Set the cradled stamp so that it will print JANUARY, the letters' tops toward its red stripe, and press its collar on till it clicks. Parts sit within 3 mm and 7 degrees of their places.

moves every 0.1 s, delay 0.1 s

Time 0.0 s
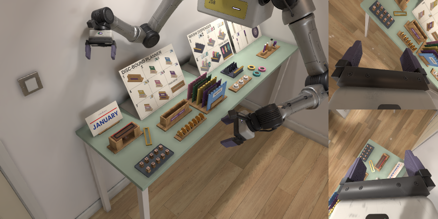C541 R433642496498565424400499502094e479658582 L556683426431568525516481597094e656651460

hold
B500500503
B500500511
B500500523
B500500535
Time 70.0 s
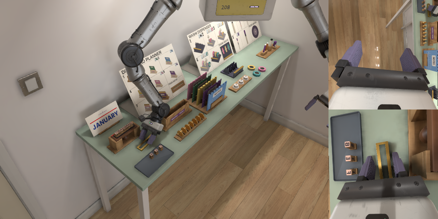C541 R476751476457569442420500560043e463644509 L655683446434568469443481580094e700651541

hold
R499500500500500500460
R499500500500500500460
R500500500500500500460
hold
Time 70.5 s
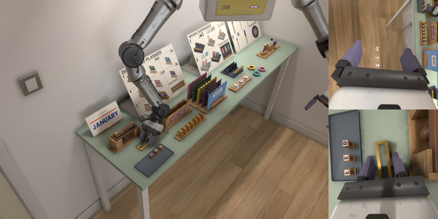C541 R476752476457570442420501560043e464644509 L655683446434568469443481580094e700651541

hold
R500500500500500500464
hold
hold
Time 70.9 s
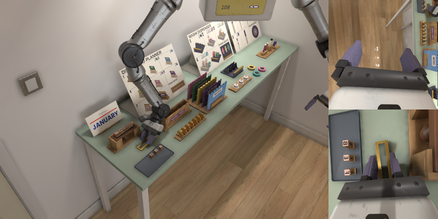C541 R476752476457569442420501560031e464644509 L655683446434568469443481580094e700651541

R500499500
R500494500
R500486500
R500477500
R499470500
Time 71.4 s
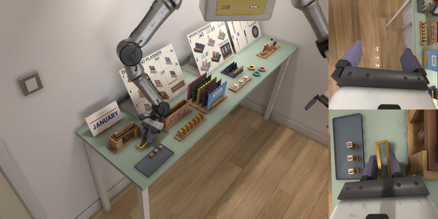C541 R476747476457570442420501560031e462642509 L655683447434568469443481580094e700651541

R499463500
R498458500e477472500
R490459501500502500500
R479465503501504500500
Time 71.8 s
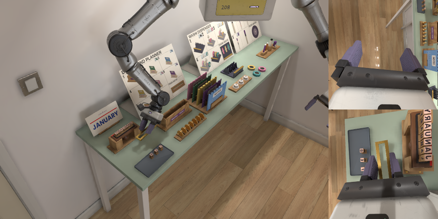C541 R475731477457570442420501560031e452632509 L655683446434568469443481580094e700651541

R467479505502504499500
R459492506501505499500
R456499507501505499500
R459502507501504499500
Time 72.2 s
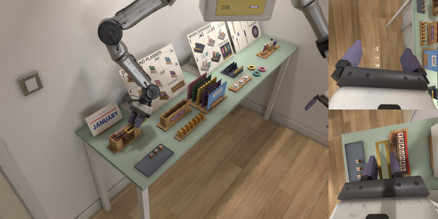C541 R460723479454571447425500566031e443620514 L655683446434568469443481580094e700651541

R467506505501502499500
R478511504
R489511503
R497508501
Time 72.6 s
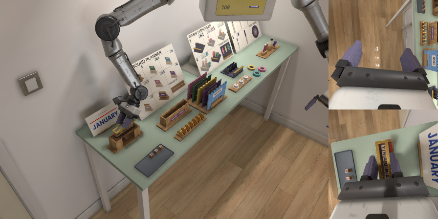C541 R447726481453572449426500568031e440617517 L655683446434568469443481580094e700651541

R500504500
hold
hold
hold
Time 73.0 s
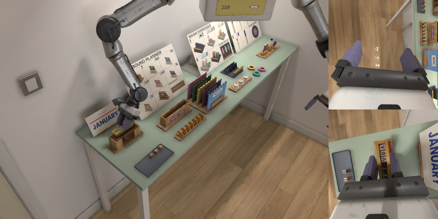C541 R447728481454572449426500568031e441619517 L655683446434568469443481580094e700651541

hold
R500502499
R500505499e503503495
R500506500
R500506500
R500506500
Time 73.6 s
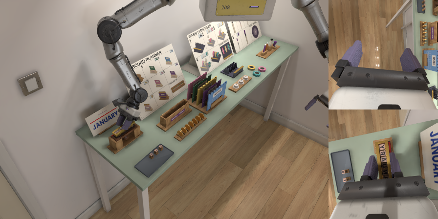C541 R447730481454572449426501568031e442620516 L655683446434568469443481580094e700651541

R500505500
R500505500
R499506500
R499505500
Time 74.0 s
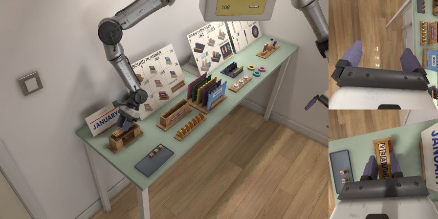C541 R447731481454572449426501568031e443621515 L654683446434568469443481580094e700651541

R500502500
R501502499
R502503499
R502503500
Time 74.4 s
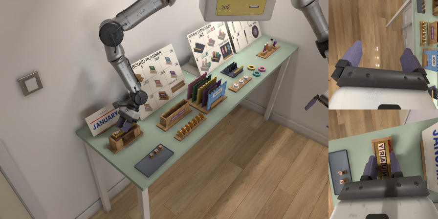C541 R447733480453572449426500568031e444622515 L655683447434568469443481580094e700651541

R501502502
R501502502498500502500
R501503501497500503500
R501502500498500502500
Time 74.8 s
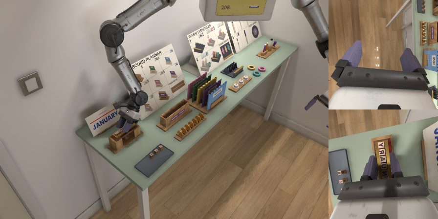C541 R447734481453571448426500568031e444624515 L654683446434568469443481580094e700651541

R500501500
hold
hold
R500503500
R501506501
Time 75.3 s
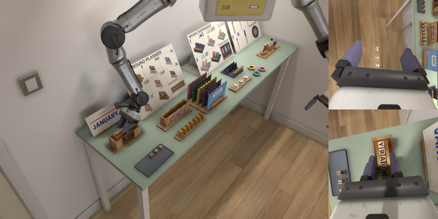C541 R448734481452570447426500568031e445625515 L655683446434568469443481580094e700651541

R501507501
R502509502
R502508502500500500500
hold
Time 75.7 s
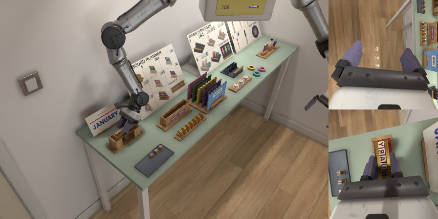C541 R448735481451569446426500568031e445626515 L654683446434568469443481580094e700651541

hold
R501505501
R500501500501500499519
hold
hold
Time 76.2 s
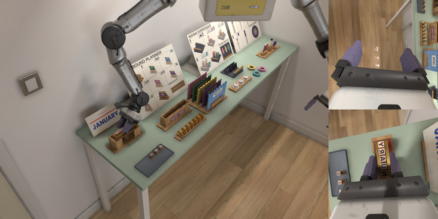C541 R447735481451569447426500568031e445625515 L654683446434568469443481580094e700651541

hold
R500500500500500500500
hold
R500499500
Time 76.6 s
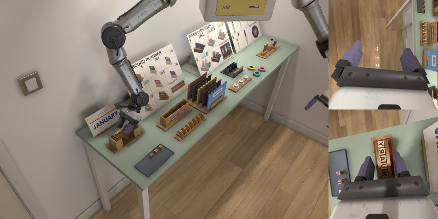C541 R448735481451569447426500568050e445625515 L655683446434568469443481580094e700651541

R500495501
R501489501
R504482501
R508477500
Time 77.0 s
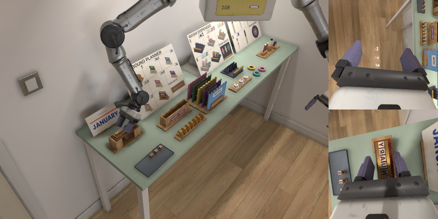C541 R448732481451569447426500568050e444624516 L655683447434568469443481580094e700651541

R517475497
R525475495
R528481494
R524487493e502499492
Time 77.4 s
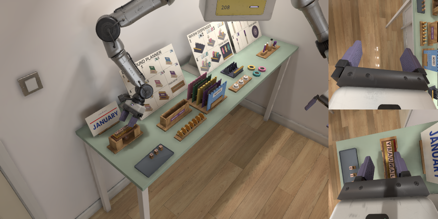C541 R455722480451569447426500568050e441618517 L655683446434568469443481580094e700651541

R519492494
R513494496
R507497499
hold
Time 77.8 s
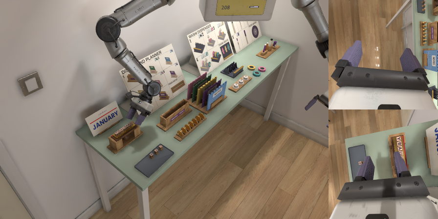C541 R463717478451569447426500568050e441617514 L655683446434568469443481580094e700651541

hold
hold
hold
hold
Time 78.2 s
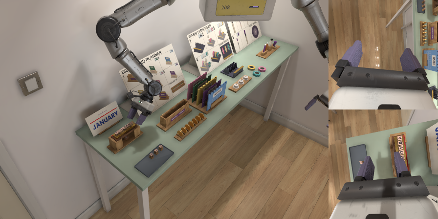C541 R464717478451569447426500568050e441618514 L655683447434568469443481580094e700651541

hold
hold
hold
hold
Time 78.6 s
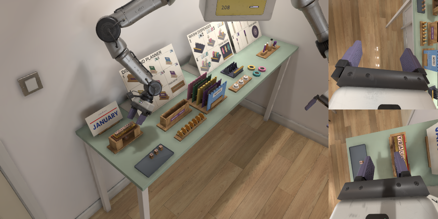C541 R464717478451569447426500568050e441618514 L655683446434568469443481580094e700651541

hold
hold
hold
hold
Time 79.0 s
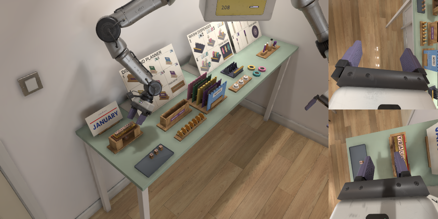C541 R464717478451569447426500568050e441618514 L655683446434568469443481580094e700651541

done
